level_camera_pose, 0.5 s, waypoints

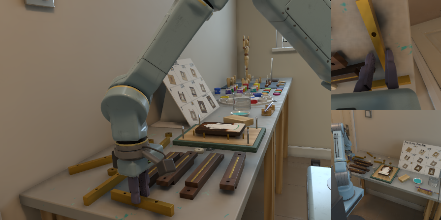R -77 277 508, 0 100 0, -53 0 -85, 20. Base. Camera 304, -1 20 98, 100 7 0
R481569377500600500447500415020 B500500500

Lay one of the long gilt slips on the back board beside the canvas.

R481570377500600499447499415000
